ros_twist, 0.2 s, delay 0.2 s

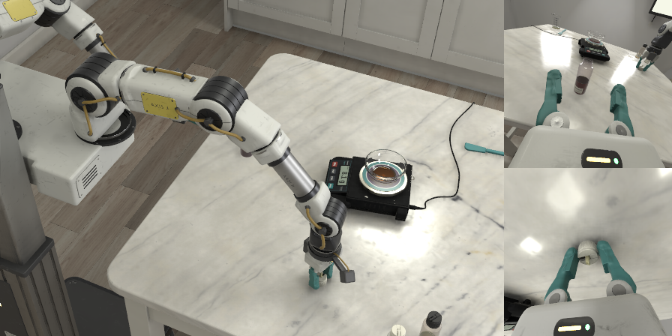R 81 -682 19, 0 0 -100, -94 35 0, 26. L 378 -259 109, 13 -99 -5, -99 -13 0, 72. Camera -860 -933 1265, 66 29 -69, 42 -91 1

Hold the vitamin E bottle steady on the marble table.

right_twist: {linear: {x: 0.082, y: 0.090, z: 0.145}, angular: {x: 0.00, y: 0.00, z: 0.73}}
right_gripper: {position: 0.016}
left_twist: {linear: {x: 0.000, y: -0.017, z: -0.023}, angular: {x: 0.00, y: 0.00, z: 0.00}}
left_gripper: {position: 0.072}
